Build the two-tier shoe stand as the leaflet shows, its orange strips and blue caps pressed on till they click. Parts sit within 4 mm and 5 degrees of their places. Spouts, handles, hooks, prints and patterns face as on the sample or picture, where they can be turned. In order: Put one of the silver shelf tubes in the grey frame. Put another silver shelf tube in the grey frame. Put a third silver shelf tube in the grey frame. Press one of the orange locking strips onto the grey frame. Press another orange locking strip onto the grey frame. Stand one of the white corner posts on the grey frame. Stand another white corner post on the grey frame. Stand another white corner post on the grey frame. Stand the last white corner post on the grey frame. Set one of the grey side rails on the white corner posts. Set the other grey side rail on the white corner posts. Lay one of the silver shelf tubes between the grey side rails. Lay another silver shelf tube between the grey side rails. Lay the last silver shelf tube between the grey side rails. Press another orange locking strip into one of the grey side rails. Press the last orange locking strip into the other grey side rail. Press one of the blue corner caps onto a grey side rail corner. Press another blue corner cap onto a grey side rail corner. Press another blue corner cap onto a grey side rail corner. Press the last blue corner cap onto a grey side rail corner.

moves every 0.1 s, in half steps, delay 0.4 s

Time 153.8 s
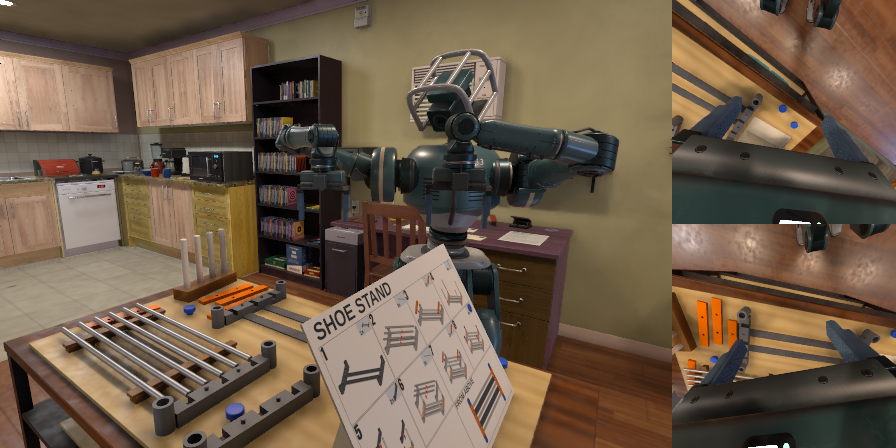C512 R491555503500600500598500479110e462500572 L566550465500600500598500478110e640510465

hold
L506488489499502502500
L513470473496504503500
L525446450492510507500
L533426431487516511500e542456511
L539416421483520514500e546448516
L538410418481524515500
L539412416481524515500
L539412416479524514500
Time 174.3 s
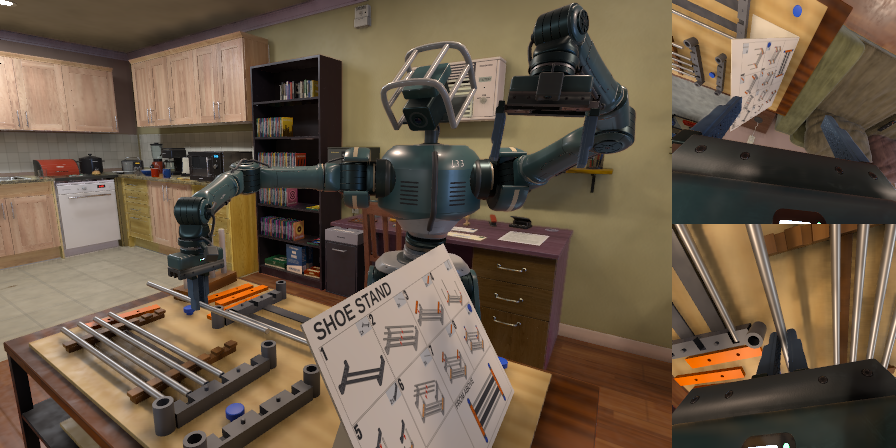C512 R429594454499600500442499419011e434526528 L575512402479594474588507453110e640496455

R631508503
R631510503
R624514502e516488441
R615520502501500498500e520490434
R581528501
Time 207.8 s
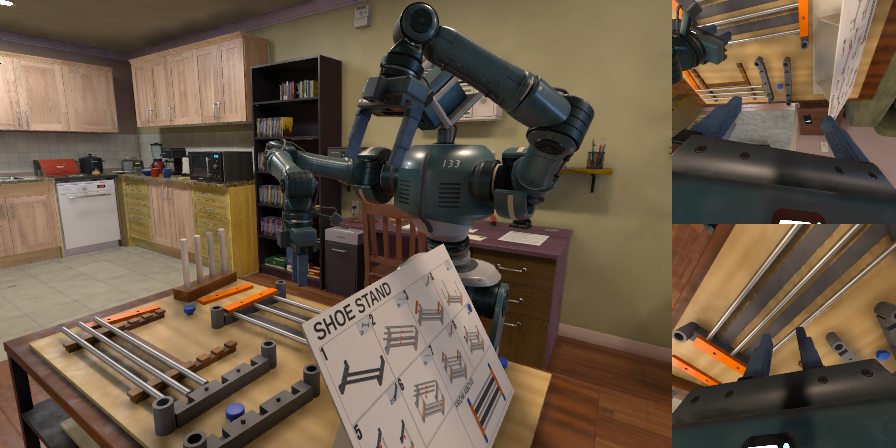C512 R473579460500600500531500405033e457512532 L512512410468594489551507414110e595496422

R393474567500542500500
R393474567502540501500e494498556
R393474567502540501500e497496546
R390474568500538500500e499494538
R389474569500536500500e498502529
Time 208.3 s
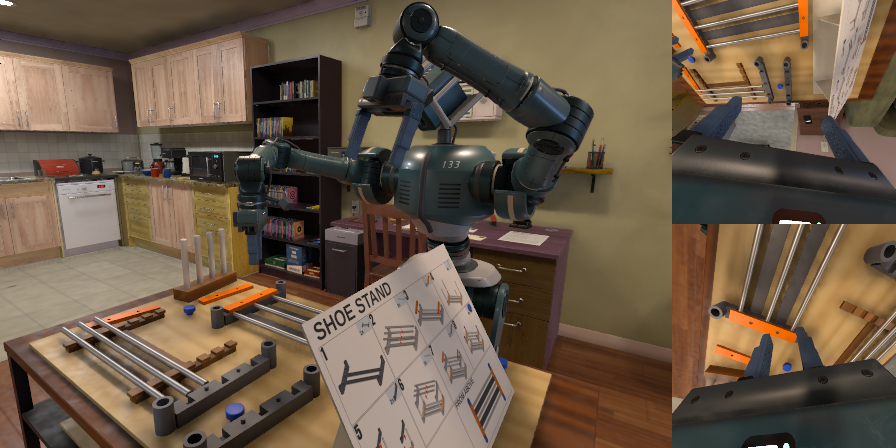C512 R445572477500600500492500400033e452512551 L512512410468594489551507414110e595496422

R389476569502532501500e501500519
R390478568501528503500
R390480568501524503500
R399486563500518500500
R424504547500510500500
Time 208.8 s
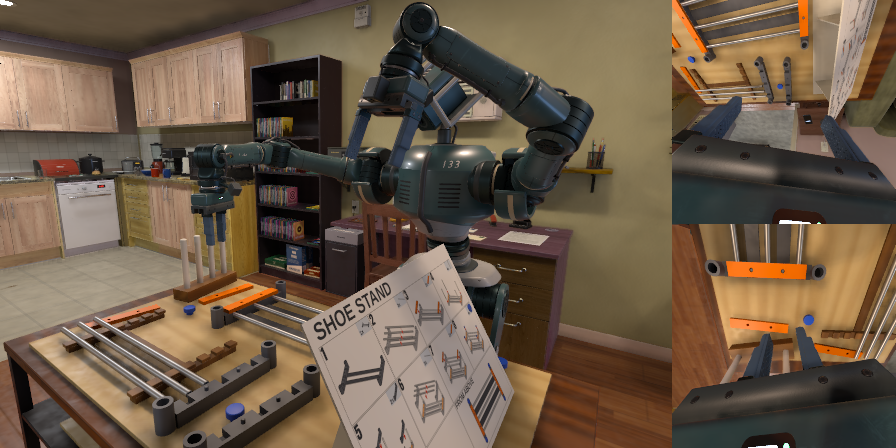C512 R417566494500600500460501409033e452511560 L512512410468594489551507414110e595496422

R453518527
R481518510
R495506502
hold
hold
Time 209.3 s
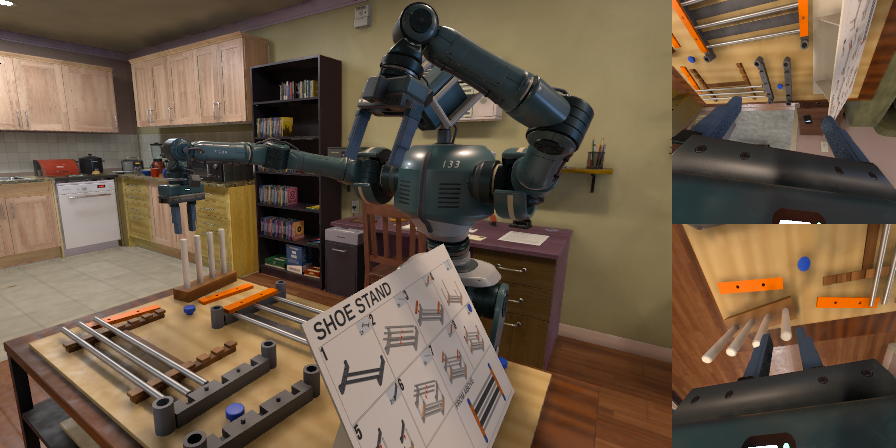C512 R394564508500600500447500415033e451513556 L512512410468594489551507414110e595496422

hold
R501500498
hold
R499500497
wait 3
R502522501
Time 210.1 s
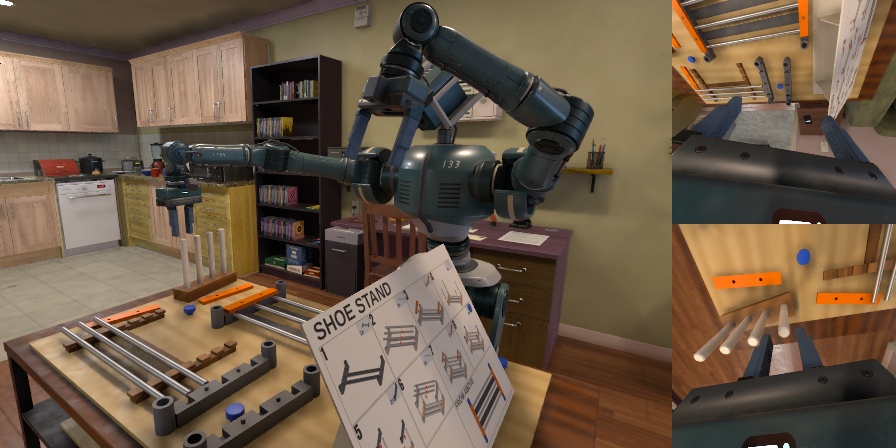C512 R394565508500600500447500415033e451514556 L512512410468594489551507414110e595496422

R502544501
R499554502
R500550500
R500536500
R500522500
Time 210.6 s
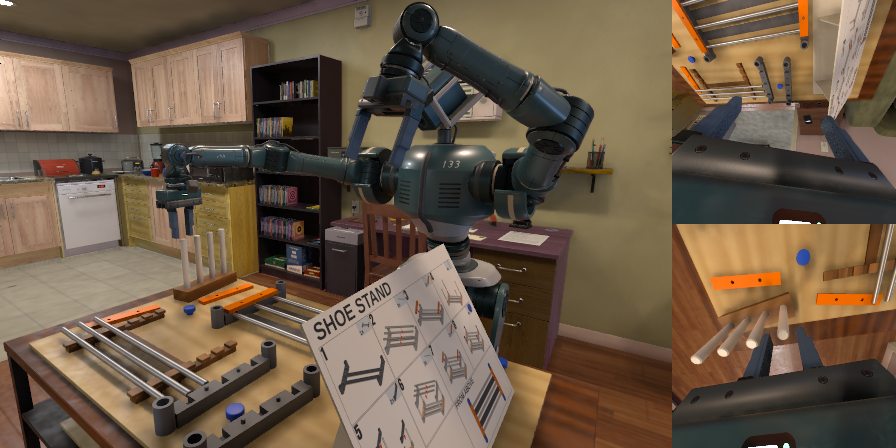C512 R394569508500600501447500415033e451516557 L512512410468594489551507414110e595496422

hold
hold
hold
R500500500500500500467
hold
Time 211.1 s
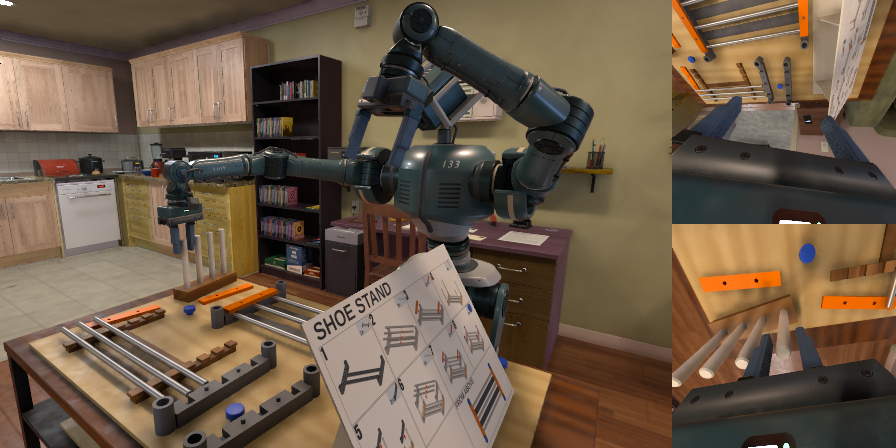C512 R394577508500600500448500415033e450519557 L512512410468594489551507414110e595496422

hold
hold
hold
hold
hold
hold
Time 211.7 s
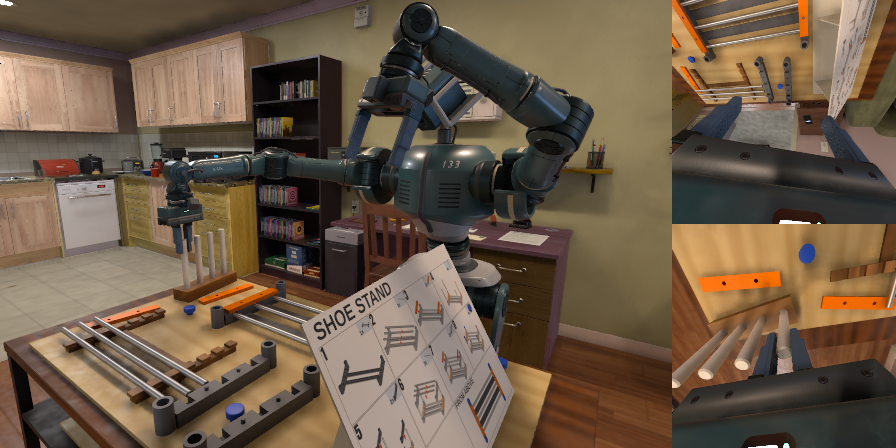C512 R394577508500600500448500415017e450519557 L512512410468594489551507414110e595496422

R500480500
R500460500
R501440498
R505434496
R523442471502492501500
R546456441502484501500
R570472410500474500500e507476470
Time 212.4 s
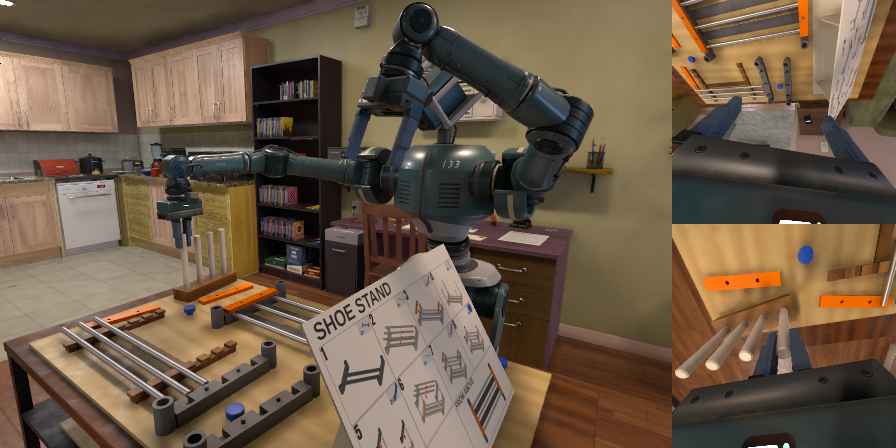C512 R394570508500600500447500415016e451516557 L512512410468594489551507414110e595496422

R582482396500468500500e509478459
R587490390500462500500
R585494389498462499500
R584500393499466497500
R580506400501472498500
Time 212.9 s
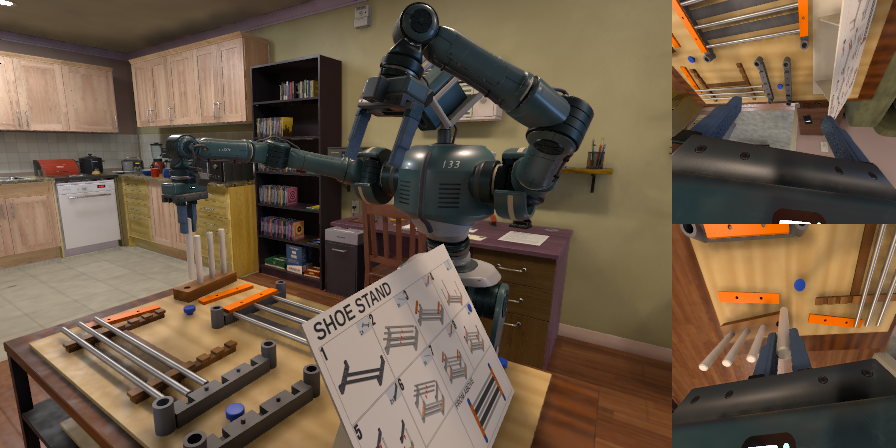C512 R407560492499600501462501407016e453510551 L512512410468594489551507414110e595496422

R557520429500482500500
R529530463
R509524487498498499500
hold
hold
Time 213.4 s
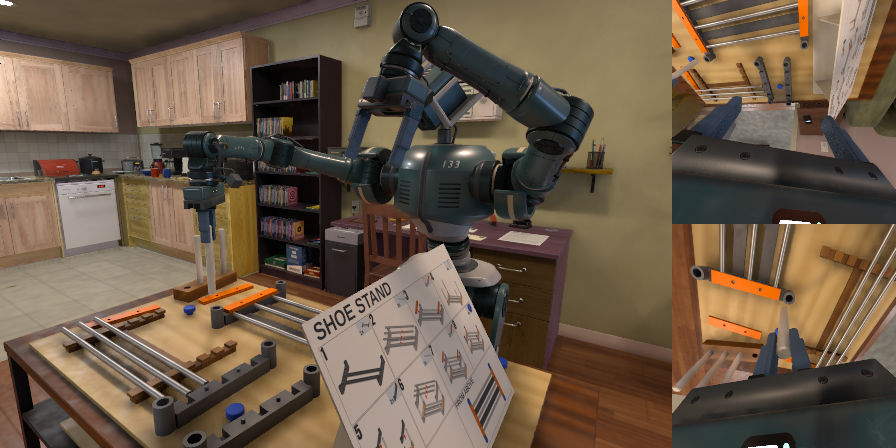C512 R427561466499600501489501401016e457510535 L512512410468594489551507414110e595496422

hold
hold
hold
R499500502
R498500504
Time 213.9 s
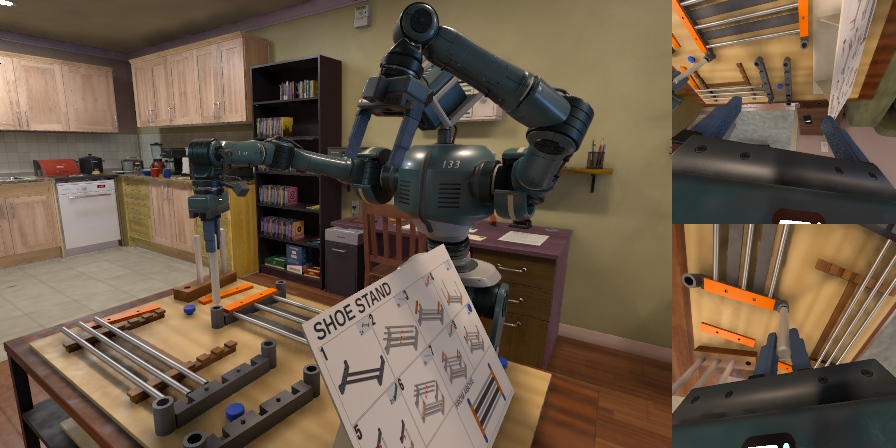C512 R428564465500600500490500401016e457511534 L512512410468594489551507414110e595496422

hold
hold
hold
R500508500
R500516500
R500520500
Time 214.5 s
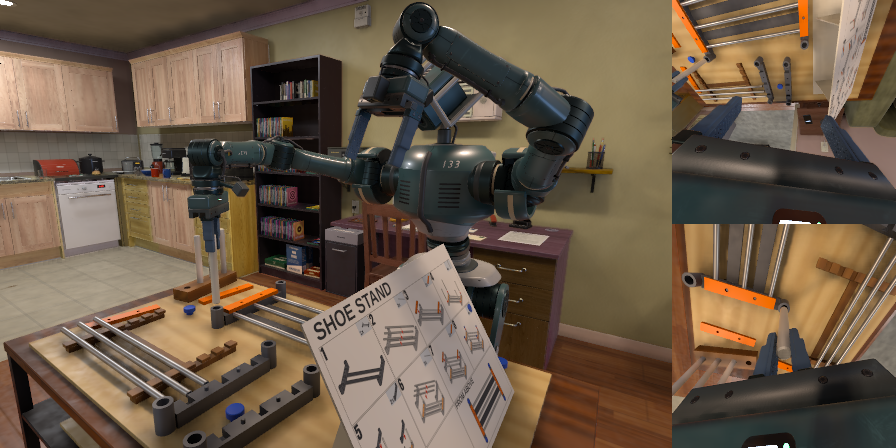C512 R428564465500600500490500401016e456511534 L512512410468594489551507414110e595496422

R500522500
R500526500
R500532500
R500542500
R497550501
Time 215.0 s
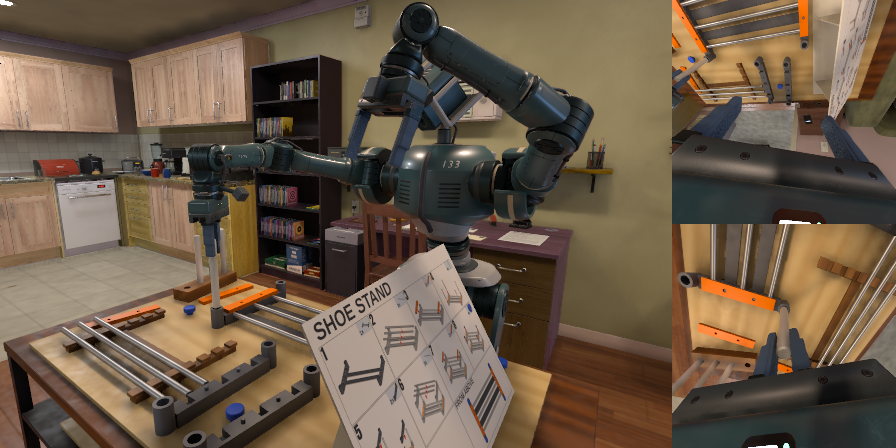C512 R428568465500600500490500401016e456513534 L512512410468594489551507414110e595496422

R497550501
R497544501e498510499
R497544501
R497542501
R497524501
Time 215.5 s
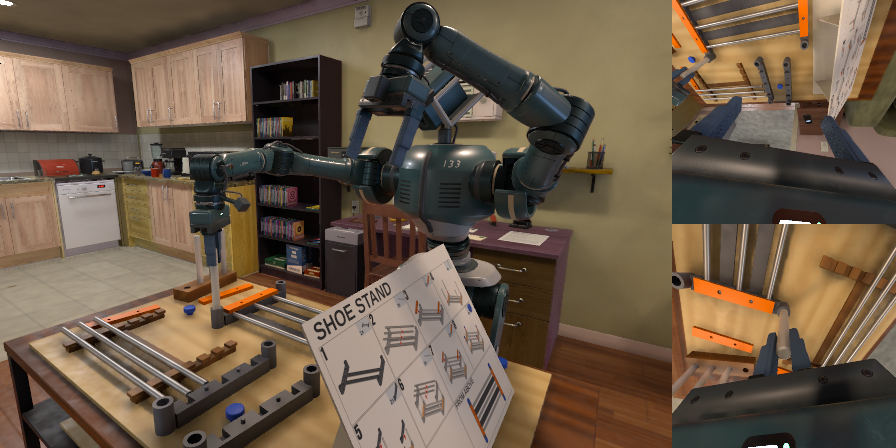C512 R428573465499600500490500401016e455515534 L512511410468594489551507414110e595496422

R497506501
R497502501
hold
hold
R500502500
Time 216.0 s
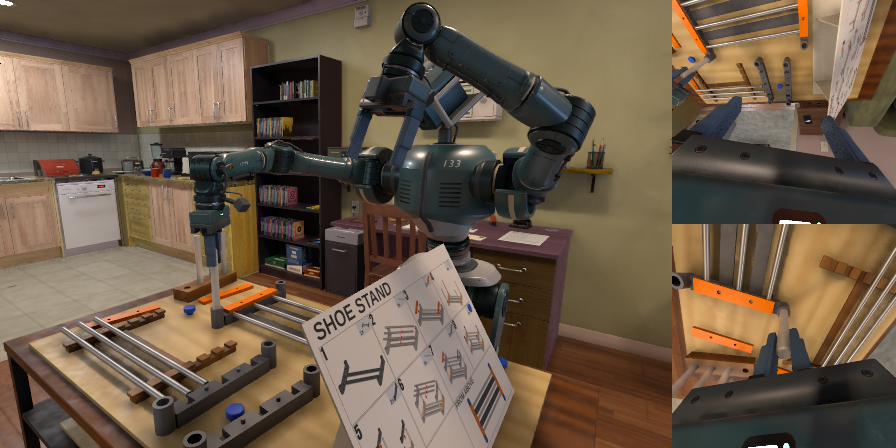C512 R428573465500600500490500401016e456514534 L512512410468594489551507414110e595496422

R500502500500500500516
hold
hold
hold
R500496500
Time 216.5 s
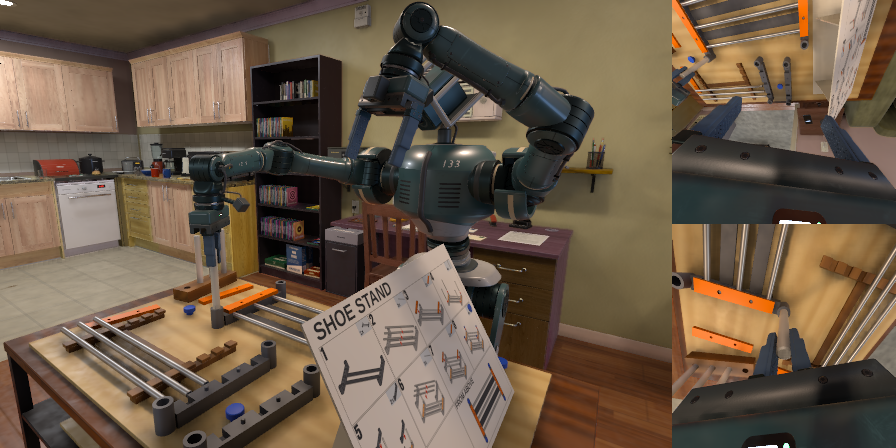C512 R428573465500600500490500401017e456514534 L512512410468594489551507414110e595496422

R500480500
R500460500
R500444500
R497440505
R485450528500504500500
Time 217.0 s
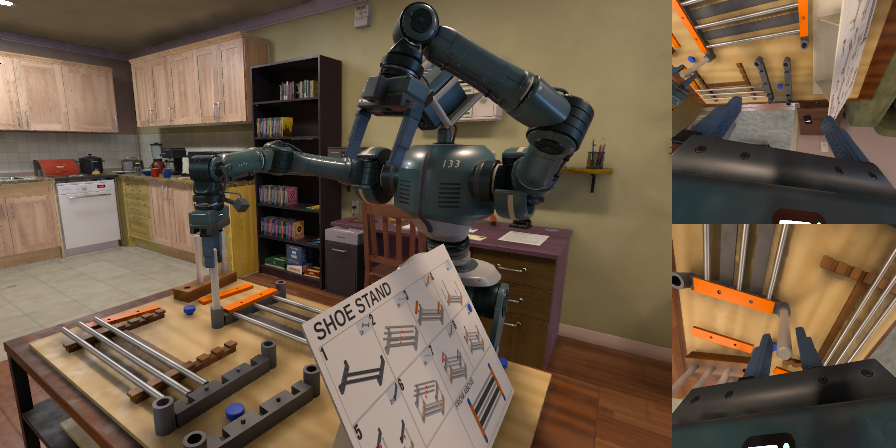C512 R428571465500600500490500401032e456513535 L512512410468594489551507414110e595496422

R468464558500512500500
R454482589502520501500
R445494605502526501500
R444502611500530500500
R442504610500530500500
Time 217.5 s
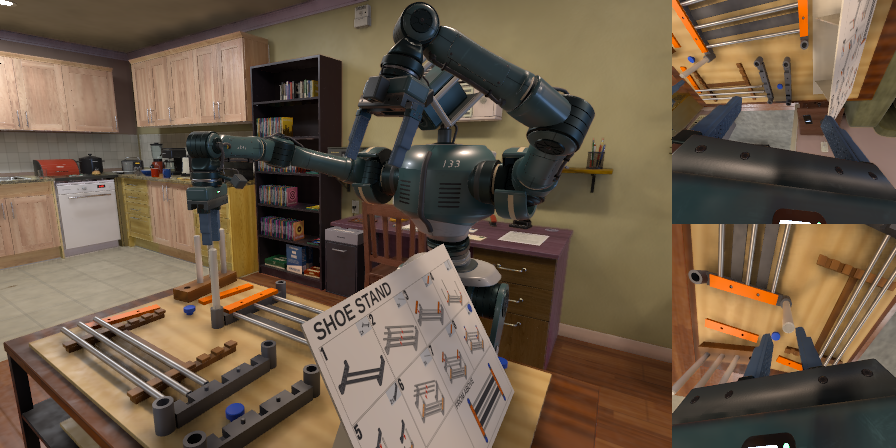C512 R425559471500600500486500401032e455508539 L512512410468594489551507414110e595496422

R442506610500530500500e495506575
R443508608500530500500e499506568
R444512606500526500500
R448518599502520501500
R464528569502512501500
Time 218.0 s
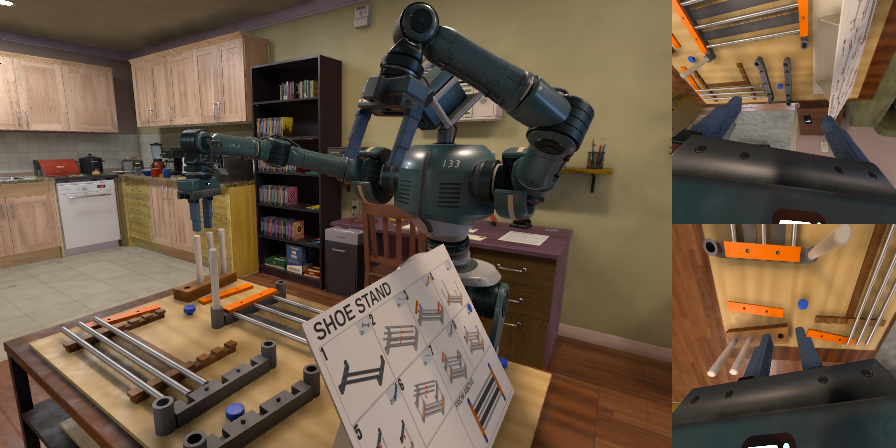C512 R410558498499600500462500408032e452510560 L512512410468594489551507414110e595496422

R483532536500506500500
R494524511
hold
hold
hold
